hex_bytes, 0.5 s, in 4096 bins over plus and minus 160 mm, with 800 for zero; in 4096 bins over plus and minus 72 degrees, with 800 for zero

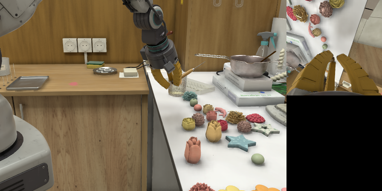R 95 256 852, 33 87 37, -83 46 -33, 14. Camera 360, 0 33 94, 100 -1 0

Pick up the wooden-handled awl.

78B71E6BE94766FD62E24
